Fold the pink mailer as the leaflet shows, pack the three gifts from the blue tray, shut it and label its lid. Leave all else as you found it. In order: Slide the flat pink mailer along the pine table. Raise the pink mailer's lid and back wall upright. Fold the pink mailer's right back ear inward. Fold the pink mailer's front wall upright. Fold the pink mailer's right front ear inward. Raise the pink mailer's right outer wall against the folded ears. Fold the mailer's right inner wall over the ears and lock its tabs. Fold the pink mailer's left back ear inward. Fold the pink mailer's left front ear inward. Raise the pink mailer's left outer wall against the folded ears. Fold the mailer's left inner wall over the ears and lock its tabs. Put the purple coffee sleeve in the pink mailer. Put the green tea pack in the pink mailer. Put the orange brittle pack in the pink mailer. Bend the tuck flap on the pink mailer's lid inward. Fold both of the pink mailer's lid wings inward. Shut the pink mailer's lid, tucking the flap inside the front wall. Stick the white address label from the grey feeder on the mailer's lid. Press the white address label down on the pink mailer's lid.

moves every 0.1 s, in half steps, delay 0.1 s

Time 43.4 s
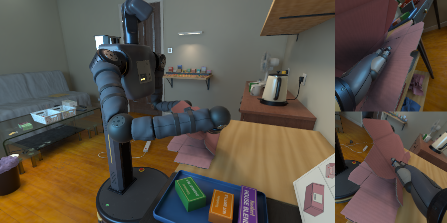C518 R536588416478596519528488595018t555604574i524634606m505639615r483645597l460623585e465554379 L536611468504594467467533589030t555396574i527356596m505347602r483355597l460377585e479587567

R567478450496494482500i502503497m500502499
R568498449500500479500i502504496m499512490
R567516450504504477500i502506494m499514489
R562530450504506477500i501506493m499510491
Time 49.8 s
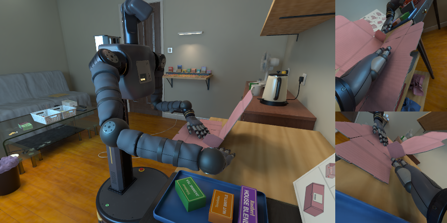C518 R548605391516595528541468585029t555604574i527643596m505653602r482645597l460622587e458558380 L536611468505594467467533589030t555396574i527356596m504347602r482355597l460377585e479587567

R525478549495488520500l500502498 Lm499511511
R500468537493486517500
R485466523491488511500i500501500l500499501 Lr499507507
R482472515493490508500l500499501
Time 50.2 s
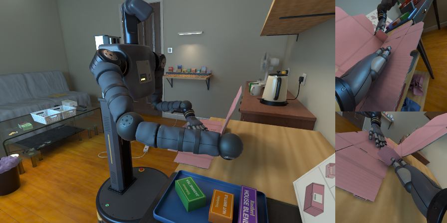C518 R552600400500597526538476589029t555604574i526643597m505653602r482645597l460624585e471554383 L536611468504594467468533589030t555396574i527356596m504346602r482355597l460377585e479587567

R490496485497500496500i501500500
R493518455502512485500i501500500l500499500
R468524434504518481500l500499500e433510476
R445518435505516482500l500499500
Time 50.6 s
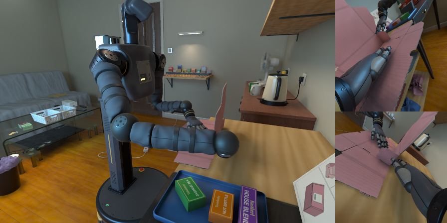C518 R549600395505597524540476589030t555604574i527644597m505653602r482645597l461620589e467555381 L536611468504594467468533589030t555396574i527356596m504346602r482355597l460377585e479587567

R457510458504510489500l499504495
hold
R503502499l499504495
Lm501511510
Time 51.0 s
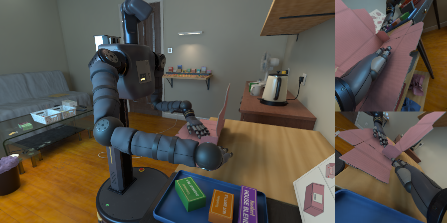C518 R542601388513596526543471585030t555604574i527644597m505653602r482645597l460621588e455556377 L536611468504594467468533589030t555396574i527356596m504346602r482355597l460377585e479587567

Rl500499501 Lr500506507
Rl500502497
Lm500511511
R501504498 Lm500512511
hold
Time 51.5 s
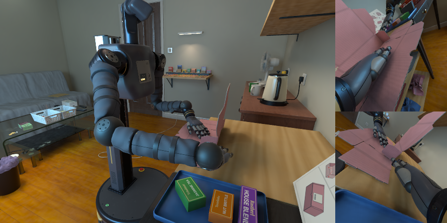C518 R542601388513596526543471585030t555604574i527644597m505653602r482645597l461620589e455556377 L536611468504594467468533589030t555396574i527356596m505347601r482355597l460377585e479587567

Lr500506507
Lm500511512r500506506
Lr500507507
R473502508503504499500 L498504503m499512512
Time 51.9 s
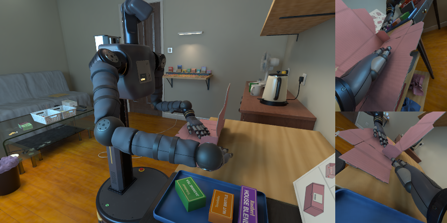C518 R542602387513596526543471585030t555604574i527644597m505653602r482645597l461620589e455556377 L536611468505594467467533589030t555396574i527356596m505346601r483355597l460377585e479587567

R424504522506512497500 L498476503
R389504530510518494500 L501452503513504505500r499506506
R385502534511518492500e349488491 L506438506512510502500r499502502e550504480
R394500534510516494500 L518432508514522499500m500497497r500496496e583500482
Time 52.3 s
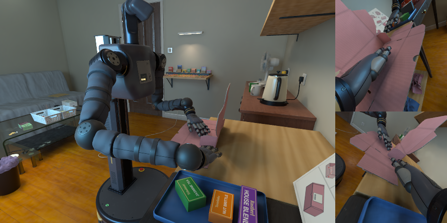C518 R529602391517594528549467581030t555604574i527644597m505653602r482645597l461620589e436558375 L535606468502596470468529590025t555396574i527356596m504356611r482361603l460377585e482587566

R401502534510514494500 L532432509520536497500m501492492r500494494e621488481
R424504526507512495500 L542432507524544495500m501491491e643476474
R461504512 L547436506523548492500m500493493e642464467
R489502503 L547442501522550489500e630456460
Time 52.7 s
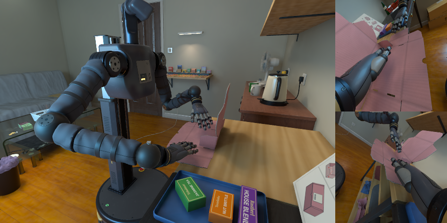C518 R508602398525592532556460573030t555604574i527644597m505653602r482645597l461620588e410551375 L541591470500599483491517598028t555396574i527356596m504350606r482356598l460377585e505585561

L549446495523550488500e616448453
L537460495518538489500
L518478496507518495500
hold
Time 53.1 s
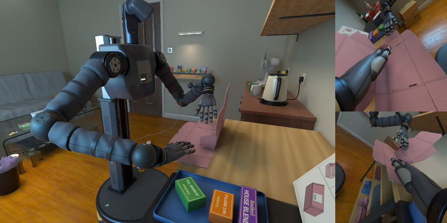C518 R507603398525591532556459572030t555604574i527644597m505653602r482645597l461621588e409550375 L551580471505600498525501597030t555396574i527356596m504347602r482355598l460377585e529575553

hold
hold
hold
hold
